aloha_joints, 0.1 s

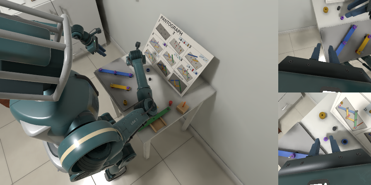R joints 56 -12 -70 63 -135 67 7, 487 210 63, 25 43 -87, 87 -50 1, 32. L joints 91 104 -111 132 -108 46 7, 348 366 115, 45 -20 -87, -41 -91 0, 27. Torso joints 371. Base. Camera 119 -406 928, 26 43 -87, 82 -57 -4
[1.588, 1.812, -1.943, 2.299, -1.885, 0.797, 0.127, 0.25, 0.985, -0.203, -1.227, 1.108, -2.363, 1.161, 0.129, 0.29, 0.371, 0.000, 0.000, 0.000]

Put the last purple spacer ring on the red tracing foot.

[1.588, 1.812, -1.943, 2.299, -1.885, 0.797, 0.127, 0.24, 0.958, -0.228, -1.247, 1.021, -2.370, 1.090, 0.097, 0.29, 0.371, 0.000, 0.000, 0.000]
